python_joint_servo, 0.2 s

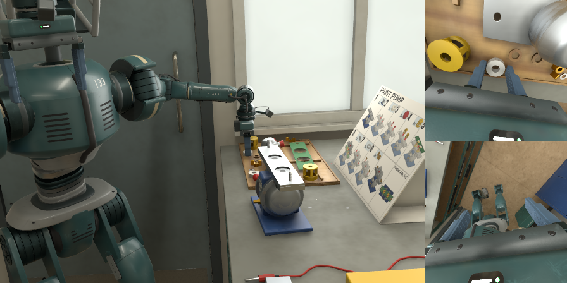R joints 155 37 -111 103 -37 100 -119, 320 -148 425, 0 0 -100, 0 -100 0, 110. L joints 106 138 -108 96 -102 84 2, 62 656 25, 1 0 -100, 67 -75 0, 40. Torso joints 410. Base. Camera 1057 -465 558, -69 65 -31, 70 71 -6
right.servo_j([2.699, 0.640, -1.946, 1.801, -0.648, 1.742, -2.074])
right.gripper.move(0.110)
left.servo_j([1.854, 2.408, -1.891, 1.672, -1.788, 1.462, 0.038])
left.gripper.move(0.040)
torso.move(0.410)
base.move(0.000, 0.000, 0.000)

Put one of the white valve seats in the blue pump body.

left.servo_j([1.854, 2.408, -1.890, 1.671, -1.788, 1.463, 0.036])
left.gripper.move(0.025)
